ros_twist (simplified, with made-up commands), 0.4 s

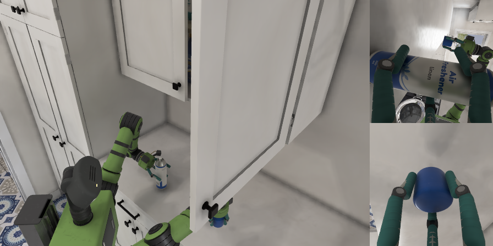R 557 107 98, 8 19 -98, -1 98 18, 53. L 324 392 101, 80 -54 -26, 46 27 85, 78. Camera 393 -653 1089, 3 84 -55, 100 -3 0

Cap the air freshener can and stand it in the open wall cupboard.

right_twist: {linear: {x: -0.138, y: 0.068, z: 0.178}, angular: {x: 0.06, y: 0.07, z: 0.04}}
right_gripper: {position: 0.043}
left_twist: {linear: {x: 0.041, y: -0.126, z: 0.014}, angular: {x: 0.12, y: 0.08, z: -0.38}}
left_gripper: {position: 0.069}
